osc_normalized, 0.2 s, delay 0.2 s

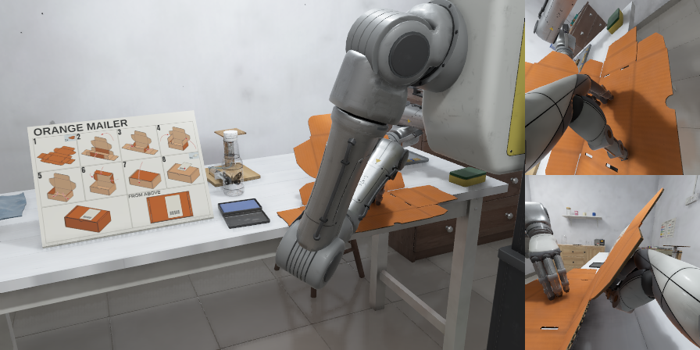R 621 -72 799, -50 54 -68, 27 84 47, 0, tips 19 52 129, 26 59 137, 6 45 131, -11 55 132. L 449 27 767, 18 10 -98, -57 82 -2, 95, tips 10 2 135, 24 -109 136, 6 -109 136, -11 -110 131. Base. Camera -555 670 1263, 89 -31 -32, -34 -94 -3

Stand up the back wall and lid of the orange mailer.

[-0.059, -0.206, -0.052, 0.038, 0.051, -0.062, 0.99, 0.001, -0.007, -0.003, 0.000, 0.000, 0.000, 0.000, 0.000, 0.000, 0.000, 0.000, 0.000, -0.001, -0.002, 0.001, 0.000, 0.000, 0.000, -0.88, 0.000, 0.006, 0.000, 0.000, 0.000, 0.000, 0.000, 0.000, 0.000, 0.000, 0.000, 0.000, 0.000, 0.000, 0.000]
